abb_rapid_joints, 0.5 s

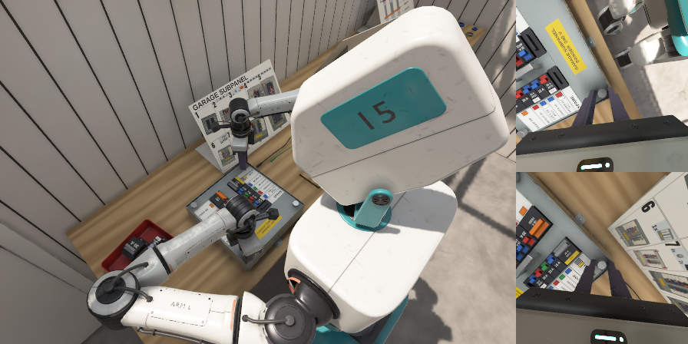R joints 90 22 -96 74 -88 84 -167, 545 -119 88, 0 0 -100, 62 -78 0, 30. L joints 92 39 -99 136 -95 83 167, 288 124 86, 0 0 -100, -94 33 0, 31. Torso joints 354. Base. Camera 18 335 946, 42 -43 -80, -72 -69 -1
T_ROB_R: MoveAbsJ [90.2,22.5,-96.4,74.4,-88.2,83.9,-166.8], vmax, fine, tool0;
T_ROB_R: g_MoveTo 30.3;
T_ROB_L: MoveAbsJ [91.6,39.3,-99.4,135.7,-95.2,83.4,167.1], vmax, fine, tool0;
T_ROB_L: g_MoveTo 30.6;
Set_torso [354.0];
Set_base [0.0,0.0,0.0];

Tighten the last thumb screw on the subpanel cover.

T_ROB_R: MoveAbsJ [90.2,22.5,-96.4,74.4,-88.2,83.9,-166.7], vmax, fine, tool0;
T_ROB_R: g_MoveTo 13.3;
T_ROB_L: MoveAbsJ [91.6,39.2,-99.4,135.7,-95.2,83.4,167.3], vmax, fine, tool0;
T_ROB_L: g_MoveTo 12.6;
